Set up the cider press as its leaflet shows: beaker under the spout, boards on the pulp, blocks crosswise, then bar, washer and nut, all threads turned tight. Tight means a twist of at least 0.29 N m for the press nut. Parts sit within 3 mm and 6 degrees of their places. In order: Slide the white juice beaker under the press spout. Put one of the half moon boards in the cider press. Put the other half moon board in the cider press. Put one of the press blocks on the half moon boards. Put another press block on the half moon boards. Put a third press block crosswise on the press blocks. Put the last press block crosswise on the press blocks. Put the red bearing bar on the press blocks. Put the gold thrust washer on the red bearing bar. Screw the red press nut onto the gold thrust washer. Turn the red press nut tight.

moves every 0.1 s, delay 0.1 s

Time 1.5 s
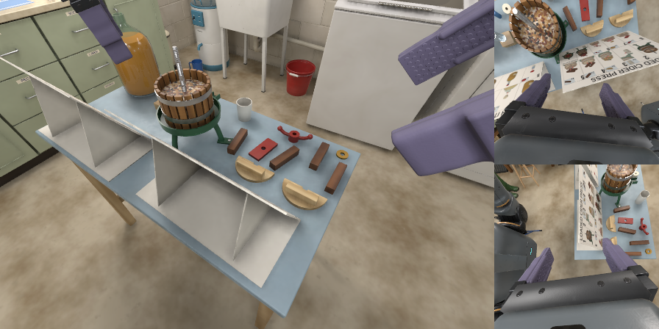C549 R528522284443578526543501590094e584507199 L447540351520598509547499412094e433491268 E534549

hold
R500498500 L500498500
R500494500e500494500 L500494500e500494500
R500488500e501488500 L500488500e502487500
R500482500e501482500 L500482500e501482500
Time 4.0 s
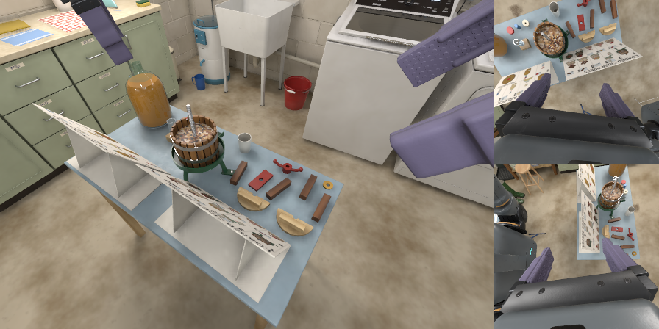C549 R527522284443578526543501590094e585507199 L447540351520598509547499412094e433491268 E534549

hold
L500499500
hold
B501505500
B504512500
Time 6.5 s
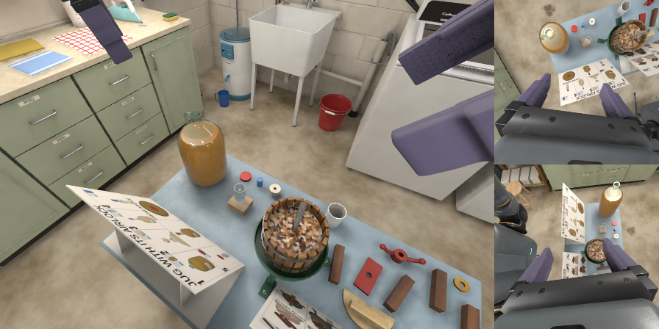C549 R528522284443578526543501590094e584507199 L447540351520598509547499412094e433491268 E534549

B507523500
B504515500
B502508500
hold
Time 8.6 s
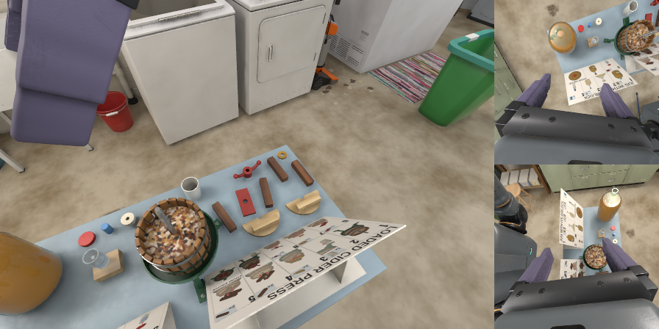C553 R468521281450578463441501581094e570505291 L371538242501598522600499500094e437490190 E472553

hold
hold
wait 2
R499513508500503500500
R497527517500506500500
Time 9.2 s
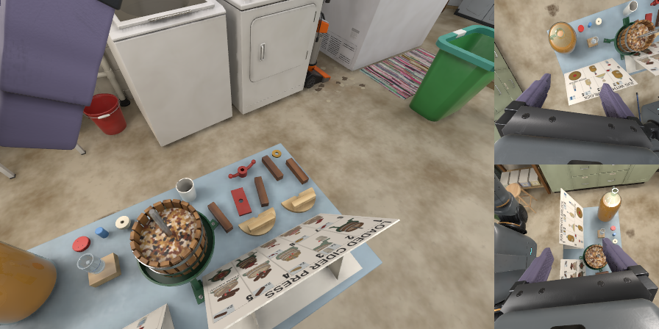C553 R467521281450578463441501581094e570507293 L371538241501598522600499501094e438490189 E471553

R497537523500508500500
R496542527500510500497
R496545529500511501500
R496546529500511501495
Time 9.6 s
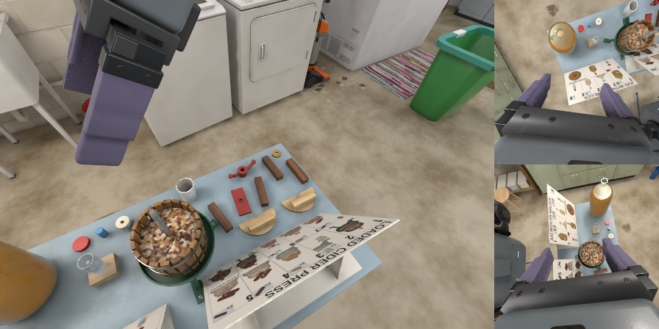C553 R465538292445578470452501588094e574518303 L371538241501598522600499501094e438490189 E471553

R496545528500510500500
R496545528500510500500
R496545529500511500500
R496546529500511500500
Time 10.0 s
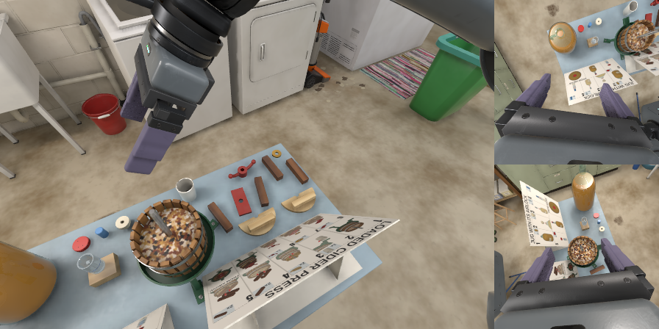C553 R464559305441578479467501594089e577529310 L371538241501598522600499501094e438490189 E471553

R496545529500511501500
R497546528500511501496
R497546528501511500500e503519508
R497546527501510500495e501518507
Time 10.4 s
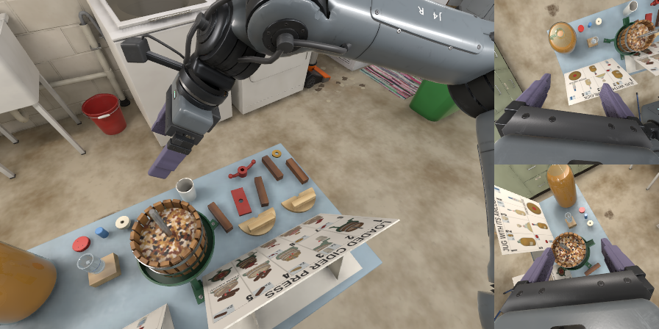C553 R462580318438577489484501599089e579539315 L371538241501598522600499501094e438490189 E471553

R497546527500510501500e500520507
R497547527500511501500
R497547525500511500500
R497548524500511500500
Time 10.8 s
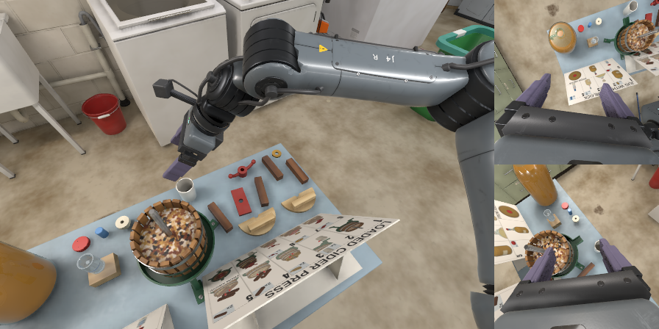C553 R460601330436577499500501600084e578549318 L371538241501598522600499501094e438490189 E471553

R497549523501511501500
R498549522501511501497
R498549519500512500500
R498550517500512500500
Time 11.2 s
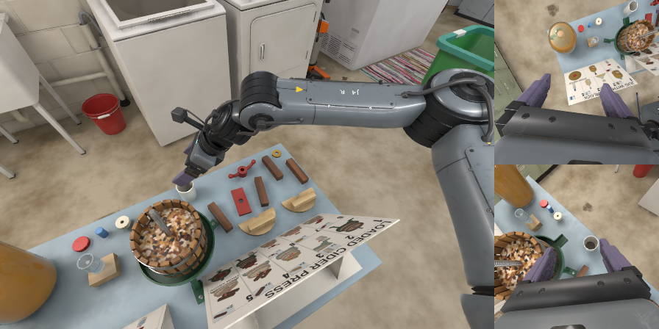C553 R459623340437577510517500599084e575560321 L371538241501598522600499501094e438490189 E471553

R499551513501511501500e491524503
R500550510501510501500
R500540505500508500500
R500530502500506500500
